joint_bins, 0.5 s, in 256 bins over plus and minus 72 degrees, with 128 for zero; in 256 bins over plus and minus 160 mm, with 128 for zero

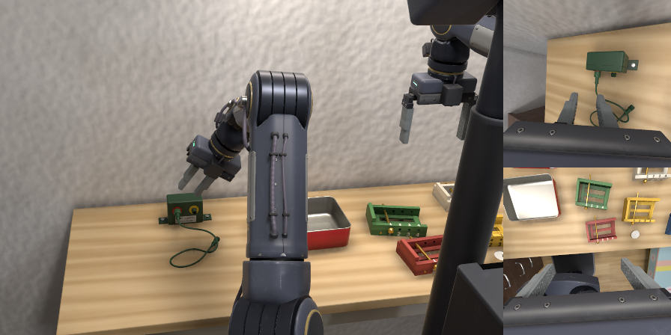R joints -11 9 12 82 -20 96 22, 404 -189 322, 0 0 -100, 0 -100 0, 110. L joints -32 45 -36 79 -33 56 18, 593 266 133, 22 51 -83, -1 -85 -53, 30. Torso joints 424. Base. Camera -542 376 798, 86 -19 -47, -20 -98 3

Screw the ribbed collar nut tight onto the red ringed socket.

128 128 128 128 128 128 128 255 138 112 138 126 144 134 112 70 128 128 128 128
